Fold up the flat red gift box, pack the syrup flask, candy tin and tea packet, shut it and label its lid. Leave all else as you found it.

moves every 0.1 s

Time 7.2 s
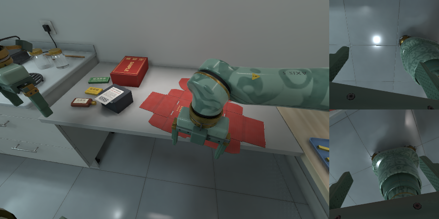C543 R520591305500600499593499464110e585525275 L407567323500600500593500464110e366544272 E521543

hold
R500496499e498493499 L500496499
R500489499e497480496 L500489499e499488498
R500480499501500500500e495471493 L499481498501500500500e499480498
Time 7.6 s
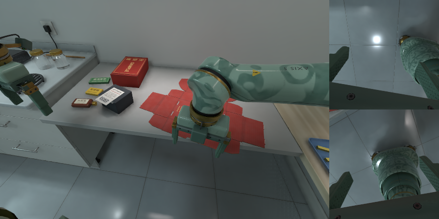C543 R520590305500600499593499463110e585523275 L407566324500600500593500464110e366543272 E521543

R500474499e494466492 L499475498e499476498
R500475499e494468492 L500475499e499476500
R500480499e495475494 L501480500e500479501
R500484500e496479495 L500483500e500482500
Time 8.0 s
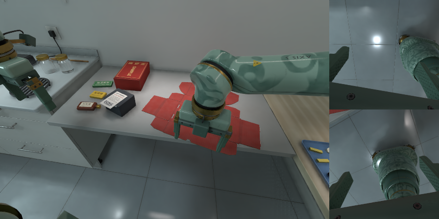C543 R522588308501600500593499463110e584518275 L409565327500600501593500464110e367542276 E521543

R500486500e496480496 L500485500e500484500
R500489500e496483497 L500489500500500500500e501486500
Re497488499 Le501489499
L501499500
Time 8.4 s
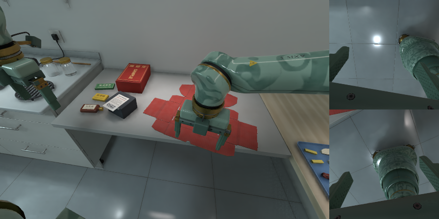C543 R522590311500600500593500464110e583517276 L409567329500600501593500464110e368541277 E521543

R500501500499500500500
hold
hold
hold
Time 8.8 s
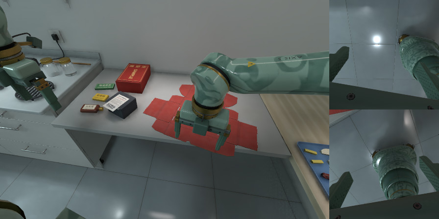C543 R522591311500600499593499464110e582517276 L410567329500600501593500464110e368542277 E521543

B502501500
B505502499
L500500501499500500500 B509504499
B513505498
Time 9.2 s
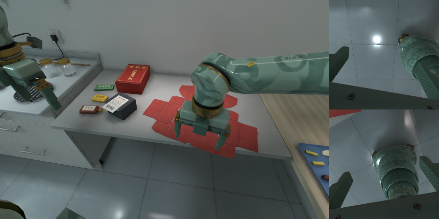C543 R522591311500600499593499464110e582517275 L410567330500600500593500464110e368542277 E521543

B516507498
B519508497
B522509497
B524510497
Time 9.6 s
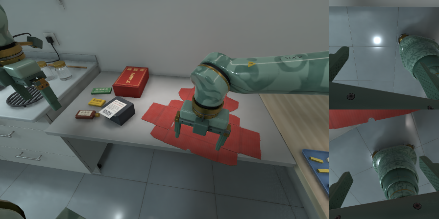C543 R522591311500600499593499464110e582517275 L410567330500600500593500464110e368541276 E521543

B526511497
B528512496
B529512496
B529512496
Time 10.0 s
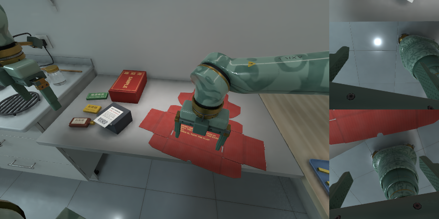C543 R522591311500600499593499464110e582517274 L410567330500600500593500464110e368541276 E521543

B529512496
B529512496
R500499499 B529512496
B528511496
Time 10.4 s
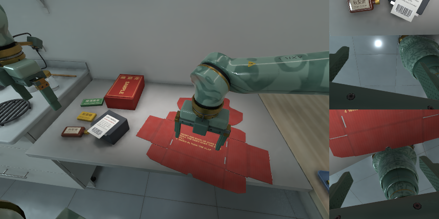C543 R522591311500600499593499464110e582517276 L410567330500600500593500464110e368541278 E521543

B526511496
B524510497
B521509497
B519508497
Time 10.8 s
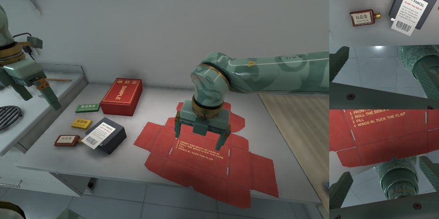C543 R522591311500600499593499464110e583517276 L410567330500600500593500464110e368541278 E521543

B515506498
B512505499
B509504499
B505502499
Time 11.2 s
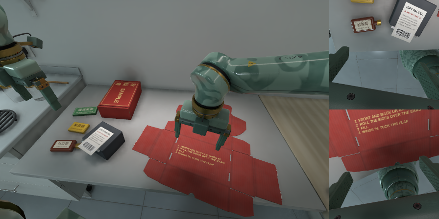C543 R522591311500600499593499464110e583517275 L410567329500600500593500464110e368541277 E521543

hold
hold
hold
hold
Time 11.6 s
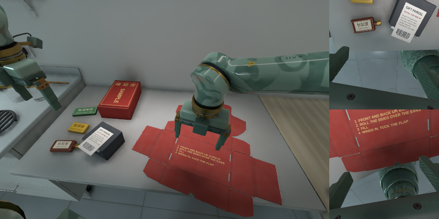C543 R522591311500600499593499464110e582517276 L410567330500600500593500464110e368541278 E521543

hold
hold
hold
E496501
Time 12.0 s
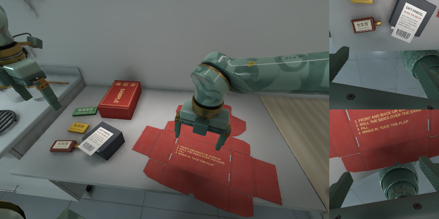C543 R522591311500600499593499464110e582517276 L410567329500600500593500464110e368541278 E521543

E477505
E449511
E426516
E422517
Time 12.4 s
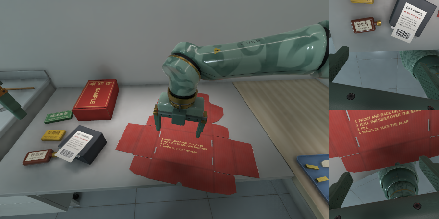C546 R505590315501600499599499484110e571516293 L390566309500600500599500484110e360540250 E509546

E441513
hold
hold
hold
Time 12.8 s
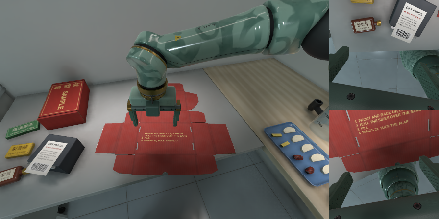C548 R491589315501600499600499500110e560515304 L379565292500600500600500500110e359540228 E500548

hold
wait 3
R500500499
R497500497498501502500
R493500493496504504500
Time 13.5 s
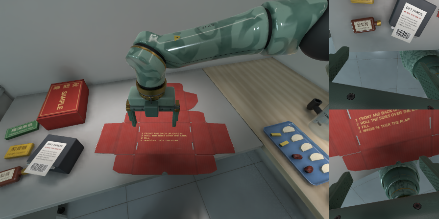C548 R490589315499600497600501499110e560516305 L379565292500600500600500500110e359540228 E500548

R490500490494506506500e502503501
R485500486491508509500e504504501
R481498482488511511500e506509502
R476495480485514513500e506513503
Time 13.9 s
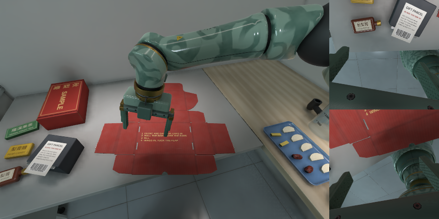C548 R483589308484597484598513483110e561519305 L379566292500600500600500500110e359540228 E500548

R473491479482516514500e507515503
R469486478479519516500e508517503
R467480479475522517500e509520503
R465473482471525518500e512521502
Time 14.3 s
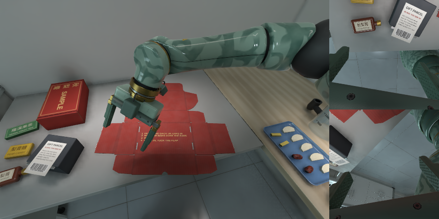C548 R469582299455581463583523449110e564525307 L379565292500600500600500500110e359540228 E500548

R465466488467528517500e510524502
R466459497463531517500e512525501
R469454507458532517500e513527500
R475451519454533516500e513529499
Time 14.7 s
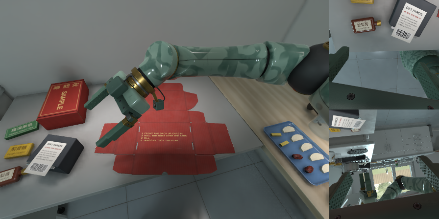C548 R455564299420542457546496411110e569535307 L379565292500600500600500500110e359540228 E500548

R482451533449533515500e514530497
R491454547445533514500e515531495
R501462559441533514500e515532494
R511474568438532514500e515532493
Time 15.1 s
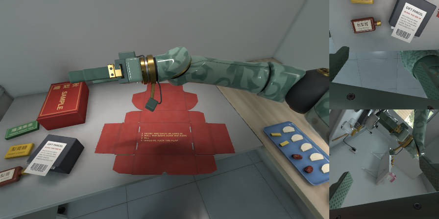C548 R452546320401498486511430430110e575547306 L379565292500600500600500500110e359540228 E500548

R520488574436530513500
R528502573436528513500
R533515568436526513500
R534526559437523512500
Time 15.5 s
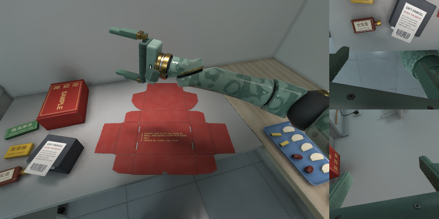C548 R464549350406491534514402513110e580558302 L379565292500600500600500500110e359540228 E500548

R531532549439520512500
R527533537443517511500e505505496
R524534526445516510500
R521532516447515508500
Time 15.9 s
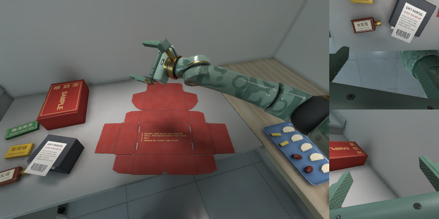C548 R475564365417517554538447576110e583560300 L379566292500600500600500500110e359540228 E500548

R519531510449515507500
R521532505450517505500
R526535501450520503500e501496501
R531534498454521500500e501500500
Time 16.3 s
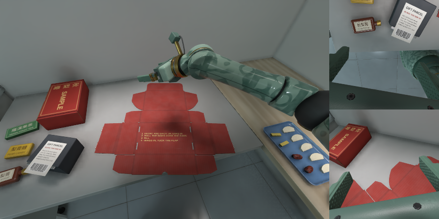C548 R485578367430552549562511577110e584557301 L379566292500600500600500500110e359540228 E500548

R534534495460520498500e501501500
R535531495466519496500e501502499
R534527493470518494500e500504499
R532524492475516493500e500504499
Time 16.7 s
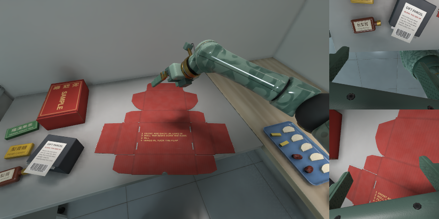C548 R500590364446577534581538544110e585558300 L379565292500600500600500500110e359540228 E500548

R531521492478515493500e501504498
R529517492481514494500e501504498
R526515491484512494500e500504499
R523512492487510494500e500504499
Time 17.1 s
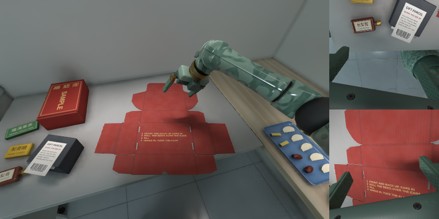C548 R512598361459588521591539516110e586560299 L379565292500600500600500500110e359540228 E500548

R519509493489508495500e500503499
R515507494491507496500e500502499
R512505495493505497500e500502499
R508503496496504498500e500501500
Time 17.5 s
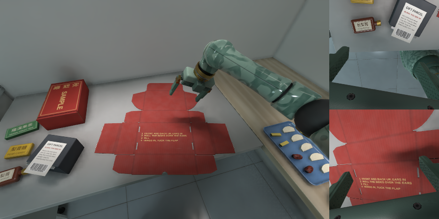C548 R518601359465592514594535504110e586561299 L379565292500600500600500500110e359540228 E500548

R504502498498502498500e500501500
hold
hold
hold
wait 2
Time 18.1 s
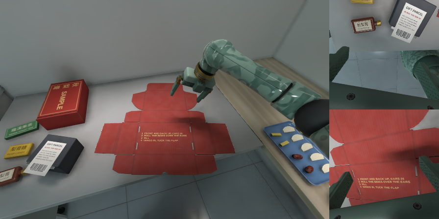C548 R519601359467593513594534502110e586561299 L379565292500600500600500500110e359540228 E500548

L500501499
L499502499500498499500
L498503499500497498500
L498505499500496498500
